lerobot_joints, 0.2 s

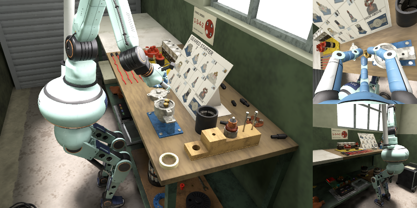R joints 69 18 120 60 68 27, 278 -288 967, 60 38 -70, -48 -53 -70, 15, tips 0 -14 144, 15 6 146, -15 6 146. Torso joints 216. Base. Camera -45 -1213 1509, 25 80 -55, 96 -29 0
{"j1.pos": 69.3, "j2.pos": 18.0, "j3.pos": 120.4, "j4.pos": 60.1, "j5.pos": 68.3, "j6.pos": 27.1, "grip.pos": 11, "thumb_x.pos": 0.0, "thumb_y.pos": -14.0, "thumb_z.pos": 144.4, "index_x.pos": 15.3, "index_y.pos": 6.0, "index_z.pos": 145.5, "middle_x.pos": -14.8, "middle_y.pos": 6.4, "middle_z.pos": 146.2, "t1.pos": 215.9, "forward.pos": 0.0, "left.pos": 0.0, "turn_left.pos": 0.0}

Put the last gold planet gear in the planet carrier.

{"j1.pos": 72.9, "j2.pos": 18.5, "j3.pos": 125.9, "j4.pos": 67.9, "j5.pos": 65.2, "j6.pos": 30.4, "grip.pos": 0, "thumb_x.pos": 0.0, "thumb_y.pos": -13.9, "thumb_z.pos": 145.0, "index_x.pos": 9.8, "index_y.pos": 5.2, "index_z.pos": 143.7, "middle_x.pos": -8.5, "middle_y.pos": 5.2, "middle_z.pos": 143.6, "t1.pos": 215.9, "forward.pos": -0.1, "left.pos": 0.1, "turn_left.pos": 0.0}
